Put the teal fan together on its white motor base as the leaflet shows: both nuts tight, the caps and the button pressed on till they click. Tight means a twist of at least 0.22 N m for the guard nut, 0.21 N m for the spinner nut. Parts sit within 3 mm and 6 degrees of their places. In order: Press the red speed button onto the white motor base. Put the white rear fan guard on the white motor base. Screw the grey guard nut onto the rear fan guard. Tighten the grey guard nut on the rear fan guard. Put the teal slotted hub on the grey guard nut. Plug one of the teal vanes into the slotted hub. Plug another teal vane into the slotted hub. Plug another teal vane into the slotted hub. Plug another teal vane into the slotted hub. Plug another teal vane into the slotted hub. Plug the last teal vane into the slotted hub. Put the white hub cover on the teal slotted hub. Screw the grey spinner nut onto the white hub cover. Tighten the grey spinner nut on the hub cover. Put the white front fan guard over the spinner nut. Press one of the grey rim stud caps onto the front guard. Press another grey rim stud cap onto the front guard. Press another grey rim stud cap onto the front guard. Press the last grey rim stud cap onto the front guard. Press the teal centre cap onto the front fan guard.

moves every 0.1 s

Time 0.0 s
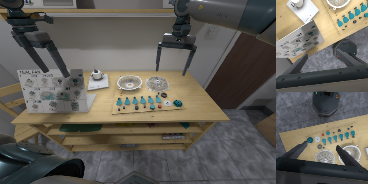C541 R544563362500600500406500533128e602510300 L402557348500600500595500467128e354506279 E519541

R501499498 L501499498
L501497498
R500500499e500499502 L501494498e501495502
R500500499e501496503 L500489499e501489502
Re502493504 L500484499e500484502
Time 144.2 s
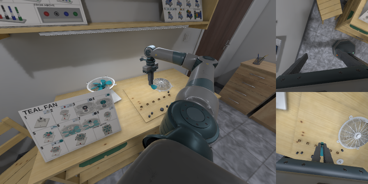C540 R526615413510599493575497566011e591555368 L358558164500600500556500583128e412506100 E444540

R428472498500490499500
R428472498500490499500
R427472498500490499500
R427473498500490499500
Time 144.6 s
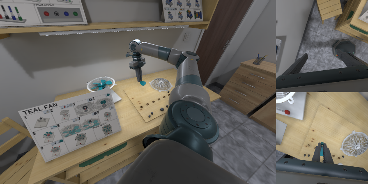C540 R505607413512599494568497574011e572552379 L358558164500600500556500583128e412506100 E444540

R426476498500490499500e431487521
R425479499501491499500e426484518
R425484499501491499500e424485514
R424489498501490499500e425488509
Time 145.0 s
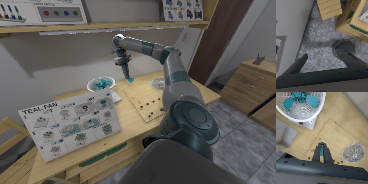C540 R476599412514599495558496581011e548547385 L359557164500600500556500583128e412506100 E444540

R423495498501490499500e421491505
R423498498501490499500e422484499
R423499499501490499500e419484494
R424499499502490499500e419487489
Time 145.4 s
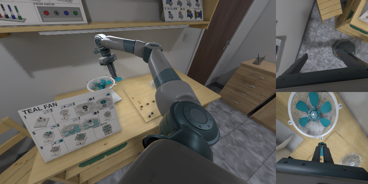C540 R451598412517598497548495588011e522542386 L359557164500600500556500583128e413506100 E444540

R429505499502492500500e424495486
R437513499502493500500
R454522500
R470527500
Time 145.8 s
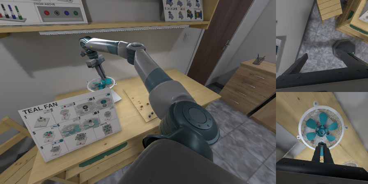C540 R432601412518598499542493591011e499541381 L359557164500600500556500583128e413506100 E444540

R486527501
R495523501500500501500
R499516501
R500510500
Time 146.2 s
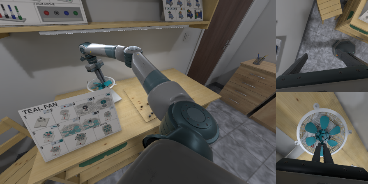C540 R428610412518598499541493591011e495545380 L359557164500600500556500583128e413506100 E444540

R500505499
R501503499
hold
hold
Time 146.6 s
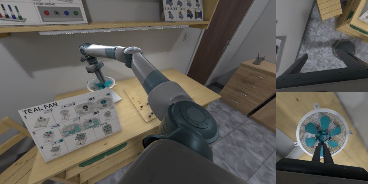C540 R428611412517598499541493591011e495546381 L359557164500600500556500583128e413506100 E444540

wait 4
R502499500
hold
hold
R502501500500499500500
R503502500
R503505500
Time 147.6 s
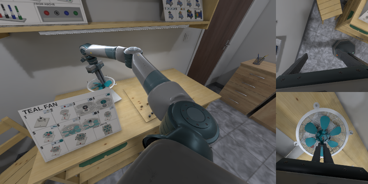C540 R428612412517598499541493591011e495547381 L359557164500600500556500583128e413506100 E444540

R502507500500499500500
R502508500
R501507500
R501506500
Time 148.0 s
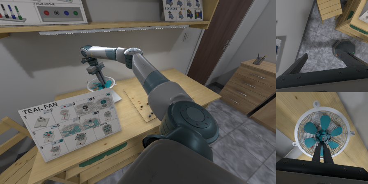C540 R428614412518598499540493591011e496548381 L359557164500600500556500583128e413506100 E444540

R501506500
hold
R502503500
hold
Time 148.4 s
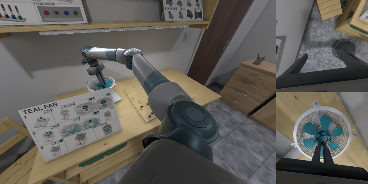C540 R428616412518598500540493591011e496549381 L359557164500600500556500583128e413506100 E444540

hold
hold
R501500500500500500510
R501500500500500500508
hold
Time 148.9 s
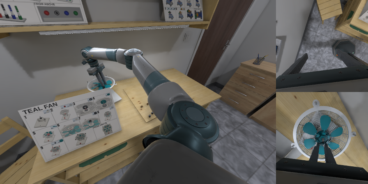C540 R428617412517598500540493591021e496549381 L359557164500600500556500583128e413506100 E444540

hold
R501498499
R501493499
R502485499
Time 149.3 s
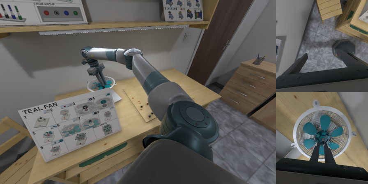C540 R428616412518598500540493591019e496549381 L359557164500600500556500583128e413506100 E444540

R504474500
R509465500500500500519
R524463499500500501500
R542467498
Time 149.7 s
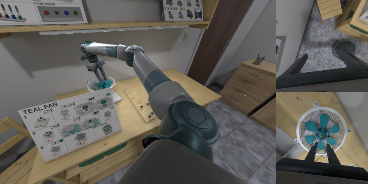C540 R431607412517598500540493592038e499544382 L359557164500600500556500583128e413506100 E444540

R560480497
R572494497500500502500
R579504497
R582509496499500502500
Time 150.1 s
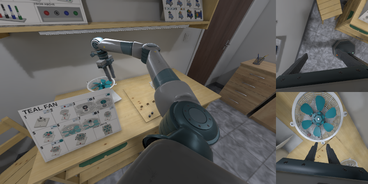C540 R448602412515599501540493592038e523544386 L359557164500600500556500583128e413506100 E444540

R582510496
R581512495499500502500e582511494
R581513495e579510489
R581514495499500502500
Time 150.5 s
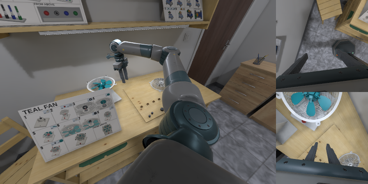C540 R478606410513599501540494592038e551547385 L359557164500600500556500583128e412506100 E444540

R581515496
R580515496499501502500
R579515496
R579515495499500502500
